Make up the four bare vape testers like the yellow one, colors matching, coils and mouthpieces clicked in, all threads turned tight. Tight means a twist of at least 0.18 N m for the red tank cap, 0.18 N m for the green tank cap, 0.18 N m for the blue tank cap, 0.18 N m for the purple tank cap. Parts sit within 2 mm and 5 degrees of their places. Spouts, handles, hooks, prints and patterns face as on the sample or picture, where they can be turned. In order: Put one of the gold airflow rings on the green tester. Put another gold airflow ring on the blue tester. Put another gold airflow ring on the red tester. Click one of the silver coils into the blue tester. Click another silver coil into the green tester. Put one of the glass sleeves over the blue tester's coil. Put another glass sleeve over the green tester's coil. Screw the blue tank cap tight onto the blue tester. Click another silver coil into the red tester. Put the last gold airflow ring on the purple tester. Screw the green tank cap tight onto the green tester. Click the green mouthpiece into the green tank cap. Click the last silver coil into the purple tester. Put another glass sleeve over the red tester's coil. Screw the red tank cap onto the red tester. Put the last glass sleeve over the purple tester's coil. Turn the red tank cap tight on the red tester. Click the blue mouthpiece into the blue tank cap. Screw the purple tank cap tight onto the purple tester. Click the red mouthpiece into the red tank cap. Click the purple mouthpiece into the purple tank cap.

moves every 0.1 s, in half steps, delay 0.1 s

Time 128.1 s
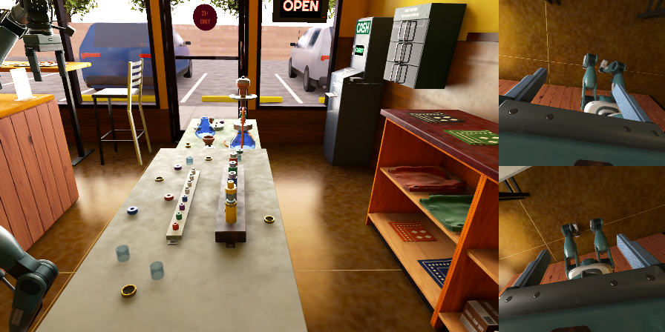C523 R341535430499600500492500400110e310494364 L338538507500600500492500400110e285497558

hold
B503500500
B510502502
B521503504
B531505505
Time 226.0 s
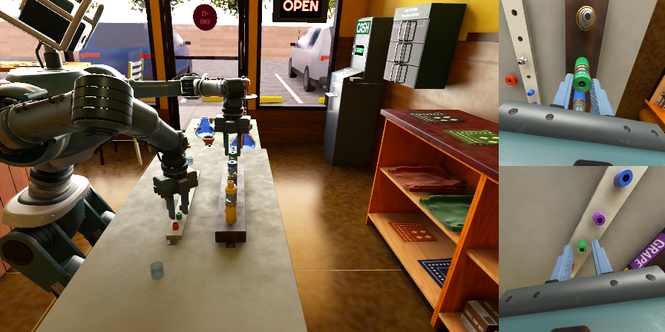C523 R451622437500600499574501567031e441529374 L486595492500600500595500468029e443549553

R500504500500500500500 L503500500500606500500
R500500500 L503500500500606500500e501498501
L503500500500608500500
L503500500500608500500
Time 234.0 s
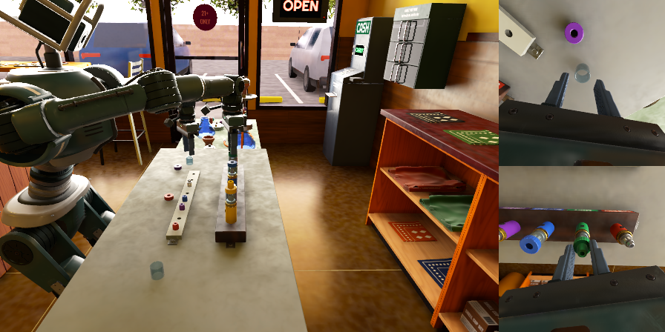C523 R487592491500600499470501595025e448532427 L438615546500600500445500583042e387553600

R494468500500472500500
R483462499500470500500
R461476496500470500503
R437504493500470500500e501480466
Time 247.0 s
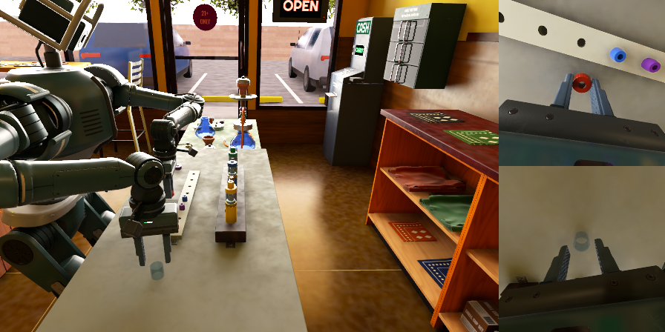C523 R449619383499600499402499481042e396546335 L436620472500600500515500401028e444565547

R500532500 L549440542500466500500e493458545
R500520500501500499481 L559442549500466500500
R500510500 L563446554500468500500
L566448556500468500500
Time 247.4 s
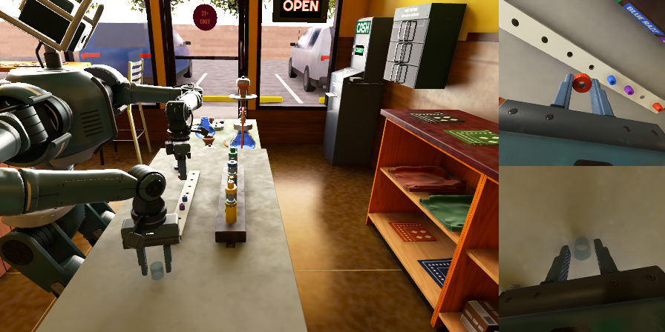C523 R449624383499600499402499481030e396548335 L448608483500600499539500408028e441557557

L568452557500468500500
R500500500500500500493 L568456557501466501500
L570460558501466501500
L571460560501468499500
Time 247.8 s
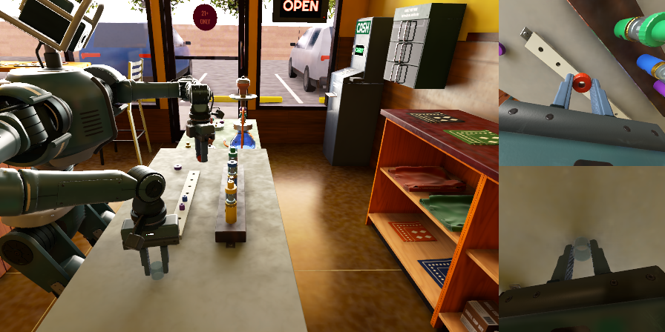C523 R449624383499600499402499481027e396547335 L463598495499600499561500421028e438553565

L570464561501468499500
L570466561501468499500
L568472557499466499500
L560480551500466500500
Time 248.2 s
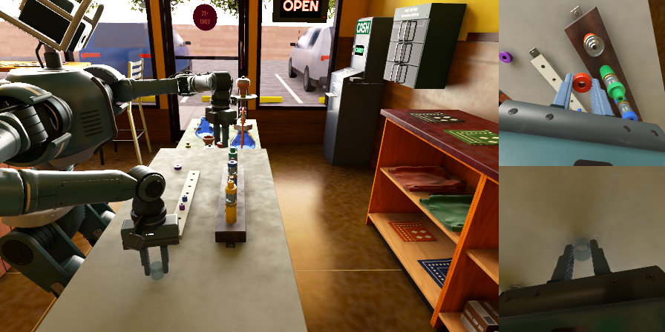C523 R449624383499600499402499481027e396547335 L478591508499600499578500438028e436549568

L544492539501466499500e500488500
L527502521501470499500e499492501
L511506509501482499500
hold
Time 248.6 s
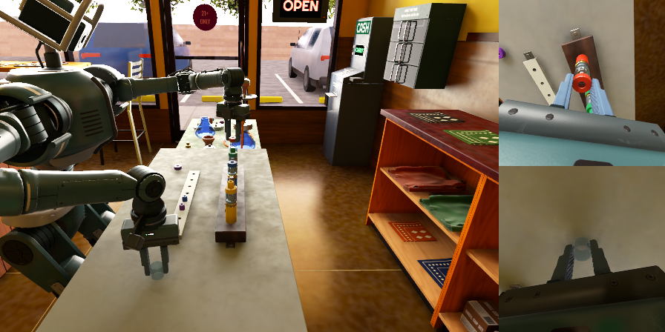C523 R449624383499600499402499481027e396548335 L485590514500600500590500455028e435548568

hold
hold
L500500500
R500500500500498500500 L500500500500496500500
R501492501500490500500 L500500500500474500500
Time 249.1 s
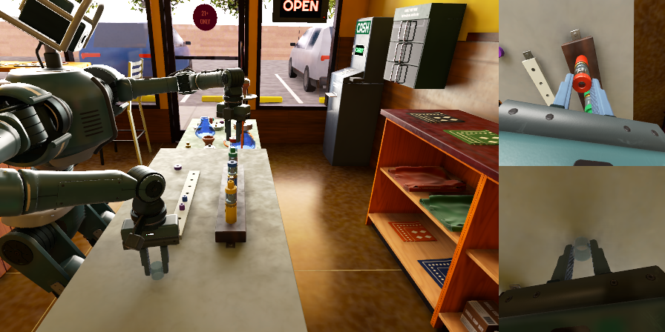C523 R449624383499600499402499481027e396548335 L485590514500600500590500457028e435548568

R503484506500480500500 L500500500500452500500
R509474516500474500500 L500500500500442500500
R517466530500472500500 L500500500500446500500
R528460545499472501500 L499506499500466500500
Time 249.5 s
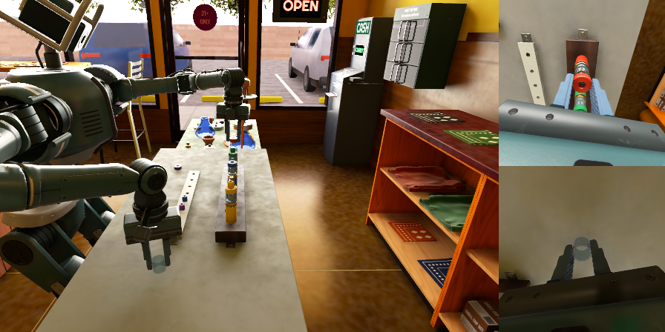C523 R451619387500600499407499464027e399546336 L485590514500600500600500494028e436548568

R532456555499472501500e564468528 L500514497
R534456558500474500500e562466532 L501518499
R534458561503474500500 L500516500
R534460561503474500500 L500516500
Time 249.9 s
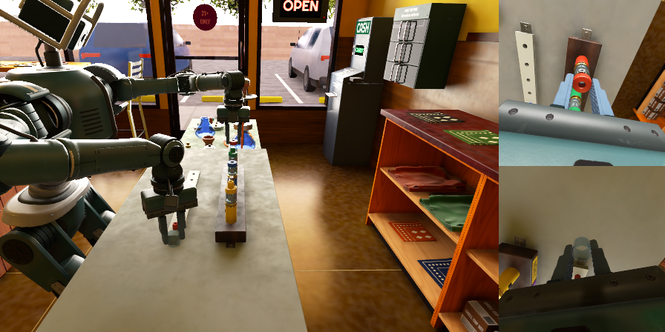C523 R458610399499600499416499446027e413539343 L485594513500600500600500499028e435550568

R536460562500472500500 L500512500
R537462561500472500500 L500510500
R539464562500474500500 L501506499500508500500
R537466561500474500500e550472554 L500506500499546499500
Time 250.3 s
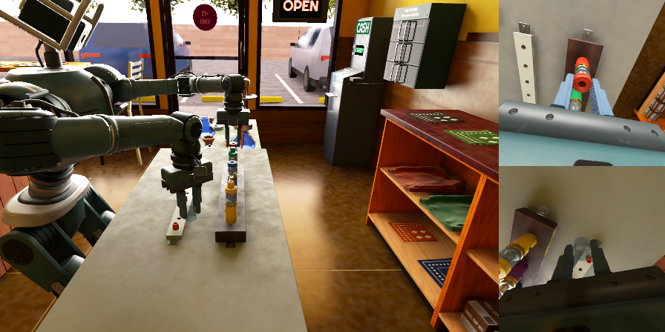C523 R466601413499600499429499430027e425535352 L485595513499600500600501497027e435551568

R537466564500474500500 L500506500499586499500
R537466564501474499500 L500506500499608499500e498496504
R539470562501472499500 L500506500499612499500
R540472564500472500500 L500506500497612500500
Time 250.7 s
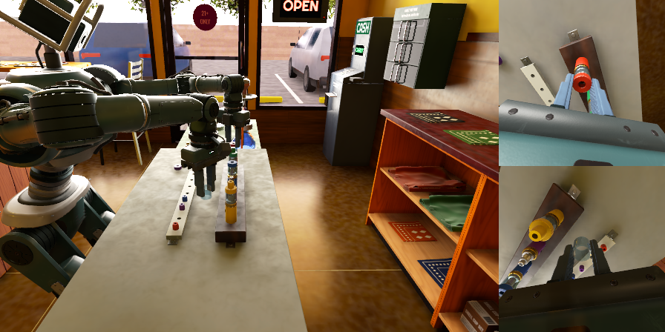C523 R475594427499600500445500416027e435530365 L485595513500600500573500432027e435550568

R540472567500474500500 L500506500499612501500
R540476567500474500500 L500506500499614501500
R540482564500474500500 L501506501497614500500e498496504
R534494558500474500500 L501506501499612501500
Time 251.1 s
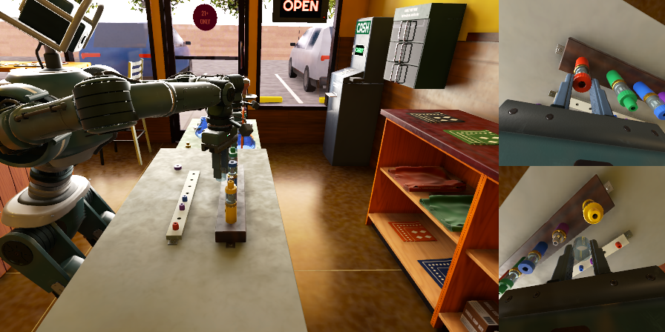C523 R483588441499600499463499407027e443529379 L485595514500600500499500400027e435550569

R528504548501472499500 L501506501499612501500
R519512529501472499500 L503506500499612501500
R509514513501476499500 L503506500499612501500
R504510504500486500500 L503506500499612501500e501500499
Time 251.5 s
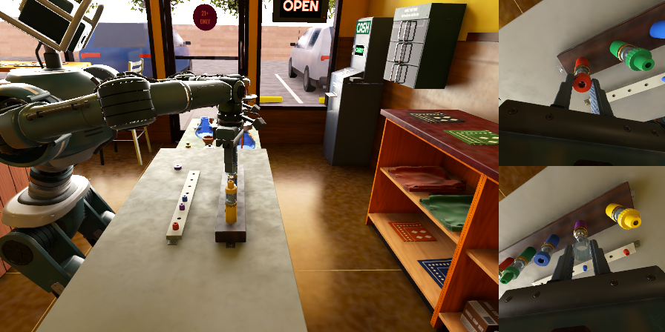C523 R487590448499600500482500402027e446531386 L485595514500600500426500433027e435551569

R503504500 L503504500499612501500
L503504500499612501500
L503504500500614500500
L501504499500614500500e501498499
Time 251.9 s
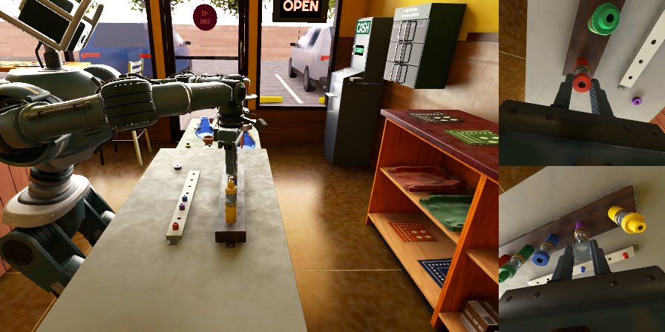C523 R487591448499600500484500401027e446531387 L485595514500600500401500510027e435551569

L501504499500612500500
L501504499500612500500
L501504499500612500500
L501504499500612500500e501496499
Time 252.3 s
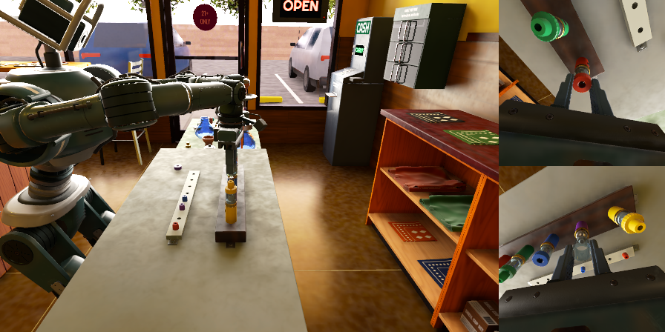C523 R488591448499600500484499401027e446531386 L485595514500600499440501580027e435551569

L501504499500612500500
L501504499500614500500
L501504499500614500500
L501504499500612500500e501498499
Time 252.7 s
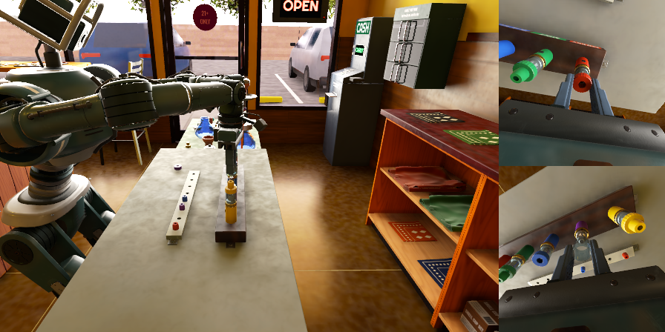C523 R488591448499600500484499401027e446531386 L485595514500600499520501598027e435550569

L501504499500604500500
L501504499500566500500
L501504499500526500500
hold
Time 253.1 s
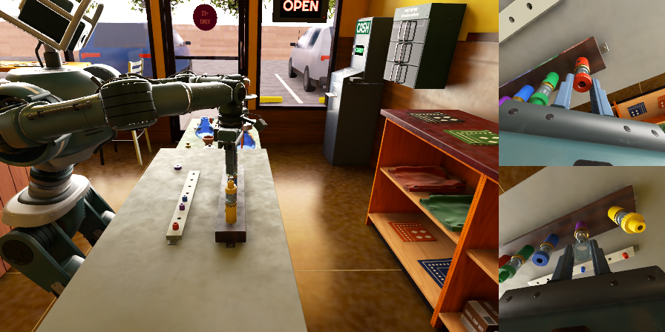C523 R488591448499600500484499401027e446531386 L485595513500600499564501577027e435550568

hold
R501516499499498499500 L500502500500496500510
R501530499 L500498500500484500500
R501536499501500499500 L500498500500446500500
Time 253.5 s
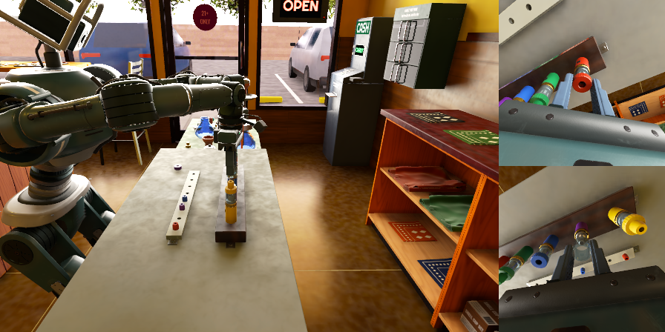C523 R488594448500600499485499401027e447532386 L485595513500600499560501580037e435550568

R500534500 L500498500500410500500e500496503
R500528500 L499500501500392500500
R499520501 L501500501500390500500
R500518500 L500500500500388500500
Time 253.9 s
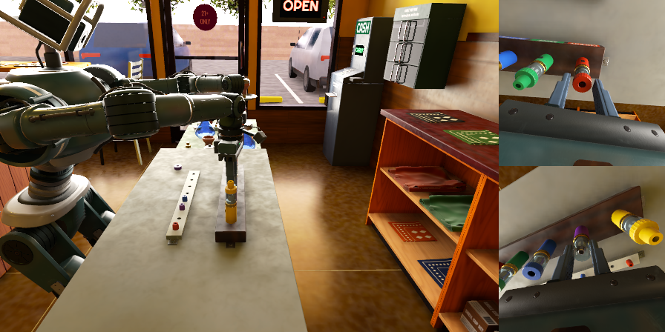C523 R488600448500600500484500401027e447535386 L485595514500600499491501600037e435550569

R500522500 L500500500501388501500e501496499
R500520500 L500500500501388501500
R500524500 L501502499500388500500
L503502500500388500500
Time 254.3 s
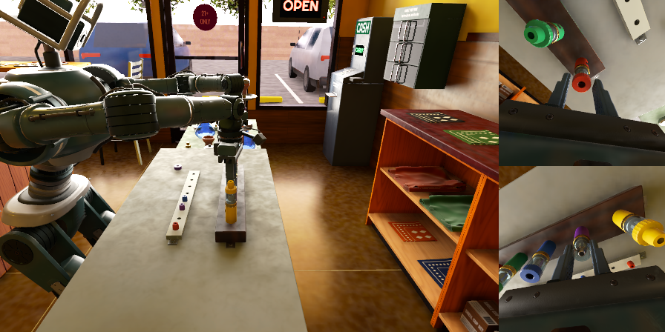C523 R488600448501600499484500401027e447535386 L485595513500600499420500560037e435550569

R500520500 L503502500500388500500e500496503
R500514500 L503502500501388501500
R500508500 L503500500501390501500
R500506500 L501500499500390500500
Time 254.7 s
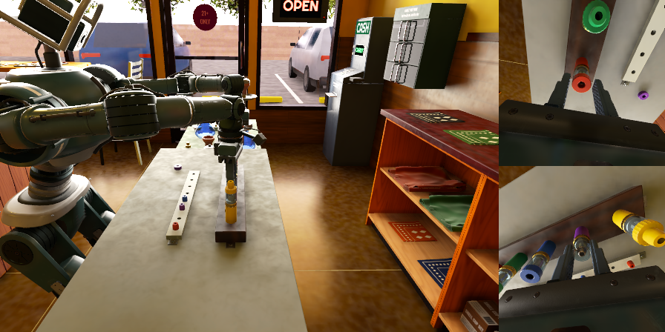C523 R488600448500600499484499401027e447536386 L485595513500600500402500481037e435550568

R500506500500500500500 L500500500500388500500e500496503
L500500500500388500500
L501500501500388500500
L500500500500388500500
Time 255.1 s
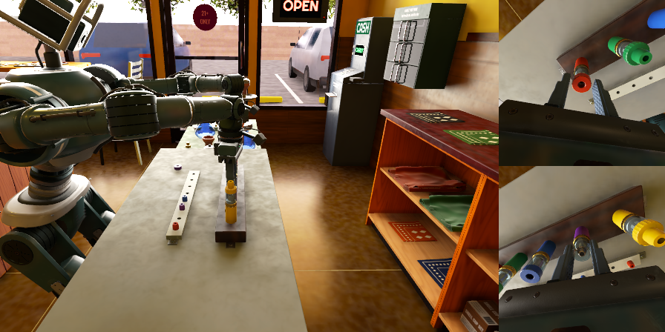C523 R488600448500600499484499401027e447536386 L485595513500600500448500414037e435550568

L500500500500388500500e501496501
L500502500500390500500
L501500501500388500500
L503500500500388500500
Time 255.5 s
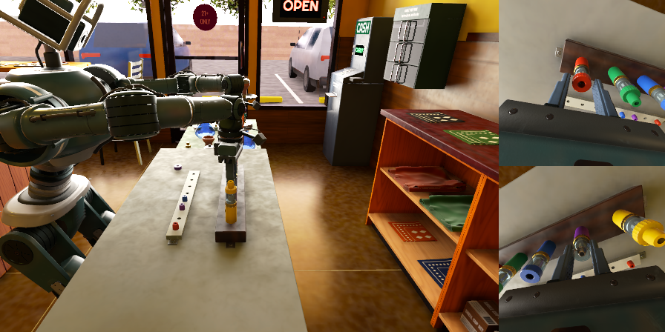C523 R488600448500600499484499401027e447536386 L485595514500600500529500404037e435550569

L501500499500388500500
L500502500500388500500e500496503
Re500494503 L500502500500388500500
L500500500500390500500
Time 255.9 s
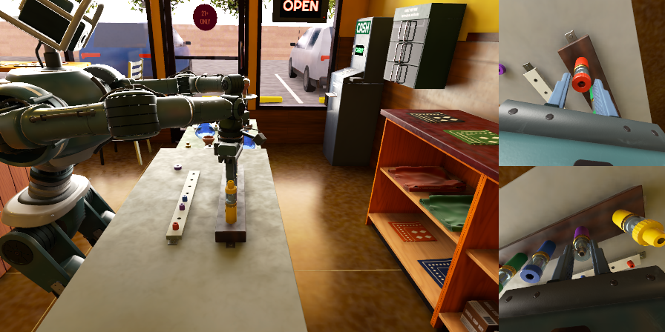C523 R488600448500600499484499401027e447535386 L485595514500600500590500457037e435550568

L500500500500390500500
L500500500500388500500
L503500500500396500500
L501502499500434500500e501498499
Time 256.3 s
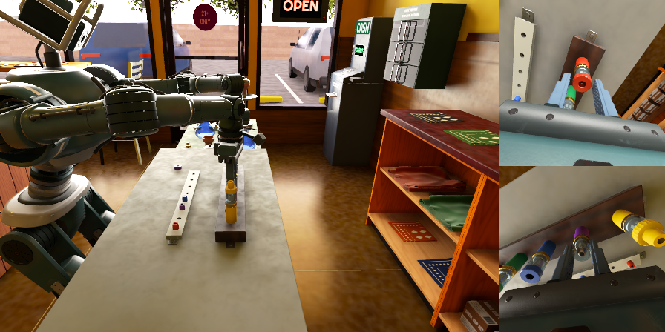C523 R488600448500600499484499401027e447534387 L485595513500600500593500536037e435551568

L500502500500476500500
hold
hold
R500506500500500500510
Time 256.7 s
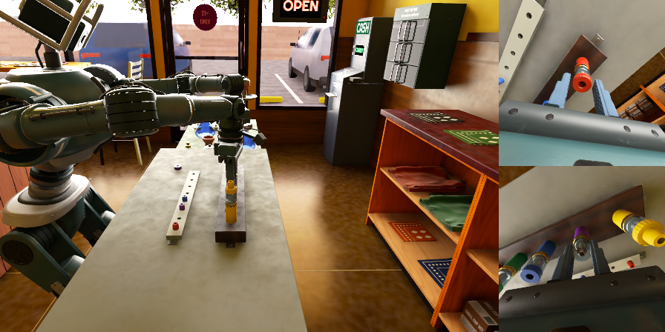C523 R488600448500600499484499401027e447534387 L485595513500600500589500546037e435550569

hold
hold
hold
R500498500 L500500500500500500484
R501492499500498500500 L500500500500504500500
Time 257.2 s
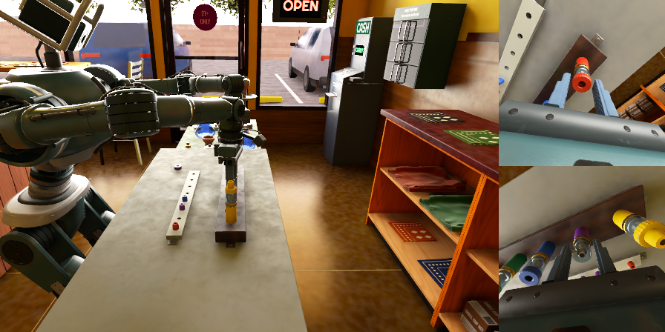C523 R488601448500600499484499401037e447535387 L485595514500600500589500545037e435550569

R500482500500494500500 L500500500500516500500
R499468501500494500500 L500500500500550500500
R496460501500494500494 L500500500500584500500
R483466505500494500500 L500502500500600500500e501494501
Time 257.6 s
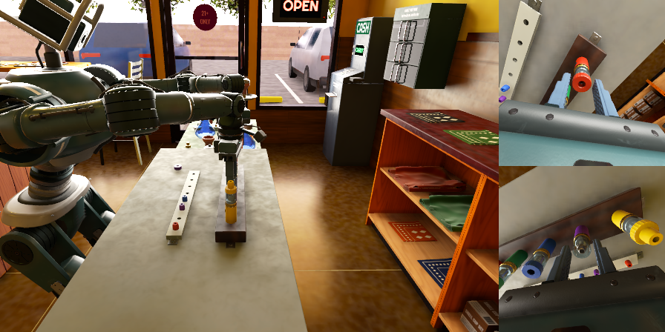C523 R488596448500600499488499401036e447532386 L485595514500600500598500521031e435550568

R467482511500494500500 L500502500500602500500
R451504518500494500500 L500502500500604500500
R440520523500494500500 L500502500500604500500
R435532524500494503500 L500502500500604500490
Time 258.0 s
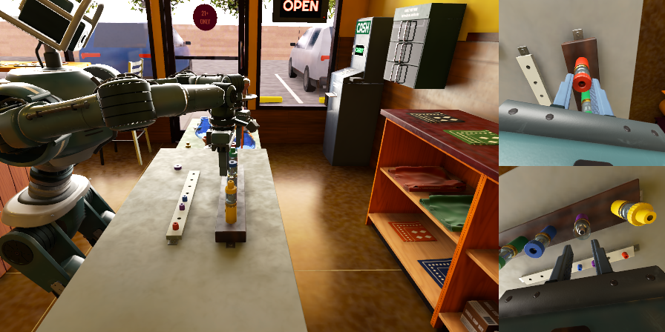C523 R479594451501600499493499400031e446531385 L485595513500600500585500447028e435550569

R435540524500494503500 L501502499500604500500
R437544523500494500500 L501502499500604500500e500496500
R437544523500494500500 L501502499500604500500
R440546523501494501500 L501502499500604500500
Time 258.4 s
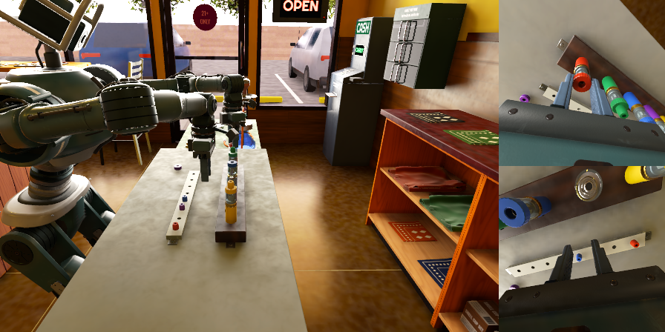C523 R465602456500600499497499400031e447534386 L485595514500600500523500403028e435550569

R441546522501494501500e508512520 L501502499500604500500
R448542518500494500500 L501502499500604500500
R457534515500494500500 L501502499500606500500e500496500
R471524510 L501502499499604501500
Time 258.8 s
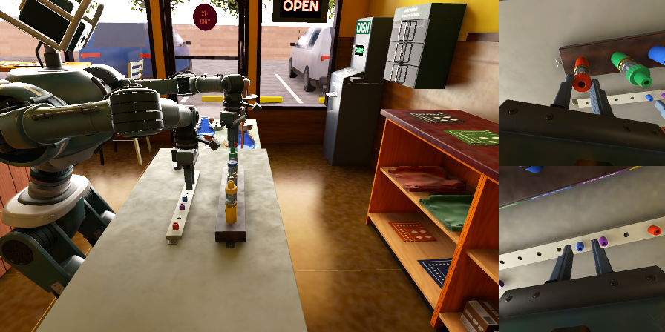C523 R454612461501600499502499400031e449536390 L485595514500600500448500415028e435550569

R484514506500496500500 L501502499499604501500
R494508503499496501500 L501502499500604500500
L501502499500604500500e501496501
R500500500 L501502499499604501500
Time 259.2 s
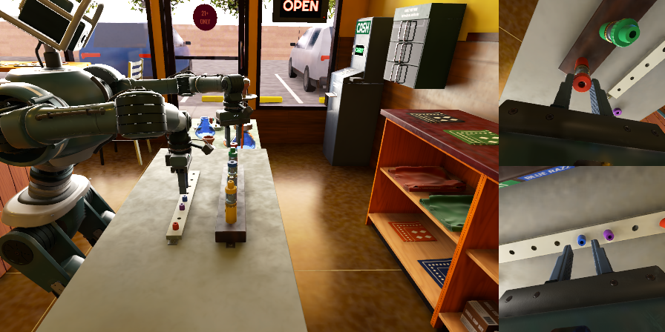C523 R450615462500600498504498400031e449537392 L485595514500600500403500476028e435550569

L501502499499606501500
L501502499500606500500
L501502499500604500500
L501502499500604500500e501498499
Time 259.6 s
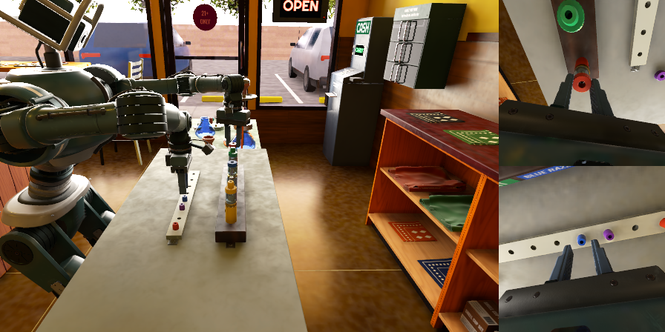C523 R450615462500600498504498400031e449537392 L485595514500600500414500551028e435550569

L501502499500604500500
L500502500500604500500
L500502500500604500500
L500502500500604500500e501494501
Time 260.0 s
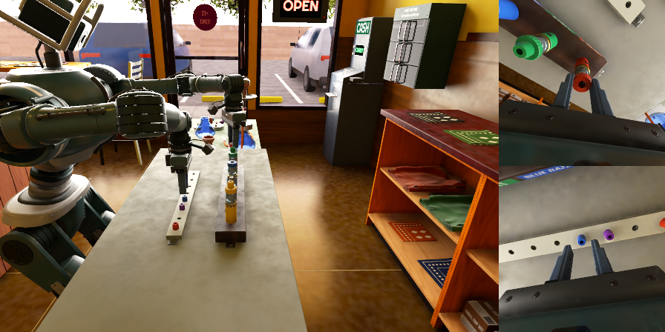C523 R450615462500600498504498400031e449537392 L485595514500600499475500597028e435550569

L500502500500604500500
L500502500500604500500
L500502500500596500500
L500502500500562500500
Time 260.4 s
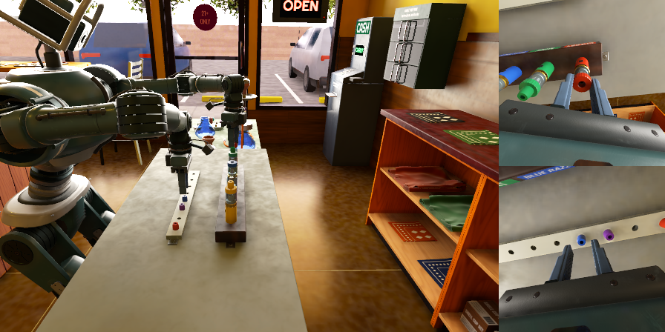C523 R450615462500600498504498400031e449537392 L485595514500600500550500587028e435550569

hold
hold
L500502500500500500500
L500502500500500500510
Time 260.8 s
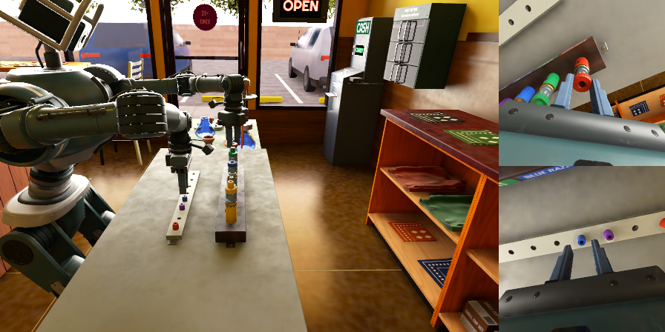C523 R450615462500600498504498400031e449537392 L485595514500600500564500576028e435550569

L500502500500496500500
L500502500500484500500
L500500500500448500500
L500498500500410500500e501494501
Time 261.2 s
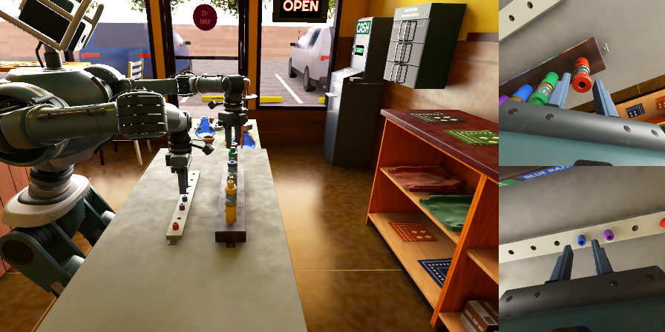C523 R450615462500600498504498400031e449537392 L485595513500600500550501587038e435550569

L500500500500392500500
L501500501500388500500
L500500500500388500500
L500500500500388500500e501494501
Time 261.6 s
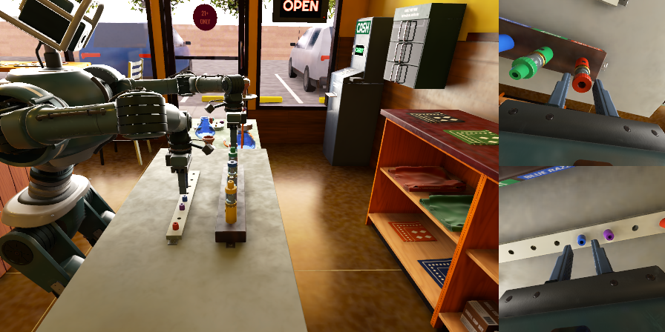C523 R450615462500600498504498400031e449537392 L485595514500600499470501596038e435550569

L500500500500388500500
L500498500500388500500
L500500500501390501500
L501500499501388501500
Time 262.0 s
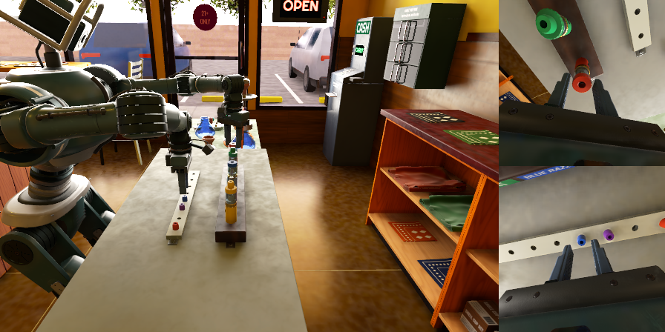C523 R450615462500600498504498400031e449537392 L485595514500600499409500542038e435550569

L501500499500388500500e501496501
L500500500500388500500
L499500501500388500500
L500500500500388500500
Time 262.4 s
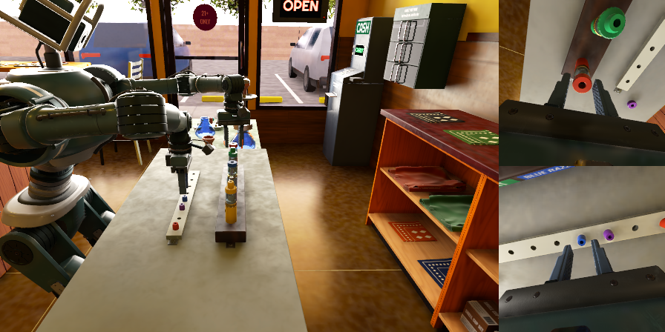C523 R450615462500600498504498400031e449537392 L485595513500600499408500461038e435550569

L500500500500390500500e501500499
L500500500500390500500
L500500500500388500500
L500502500500388500500e501494501
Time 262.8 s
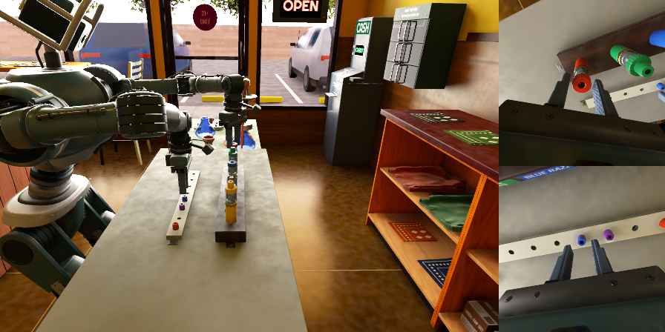C523 R450615462500600498504498400031e449537392 L485595514500600499467500406038e435551569

L500502500500388500500
L500498500500388500500
L500500500500388500500
L500500500500388500500
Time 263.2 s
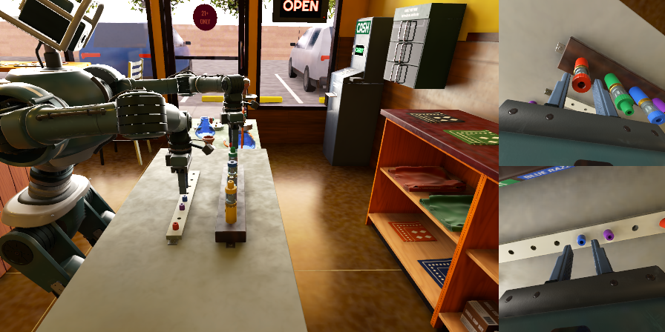C523 R450615462500600498504498400031e449537392 L485595513500600500548500412038e435550569

L500500500499390501500e501500499
L500500500500390500500
L500500500500388500500
L500500500500388500500e500496503
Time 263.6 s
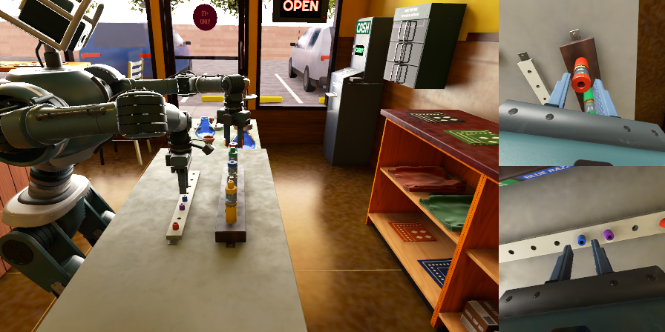C523 R450615462500600498504498400031e449537392 L485595513500600500597500476038e435551568

L500500500500388500500
L500500500500396500500
L500500500500434500500
hold
